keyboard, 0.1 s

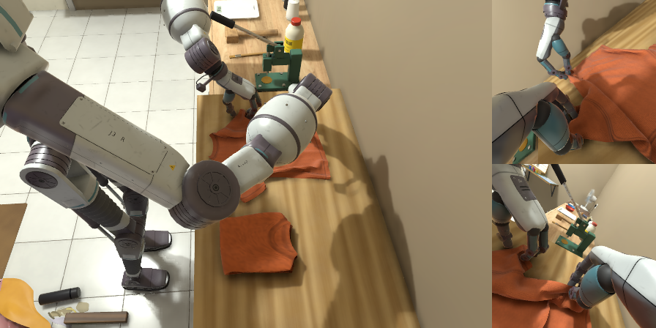R 160 868 857, 0 100 5, 6 -5 100, 0, tips 21 53 151, 31 68 154, 6 66 153. L -16 899 906, 0 100 3, -100 0 3, 35, tips 21 -30 153, 30 -86 155, 6 -86 155. Base. Camera 922, 0 80 60, 100 0 0

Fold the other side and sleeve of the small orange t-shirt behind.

L> r4 s1 e2 x4
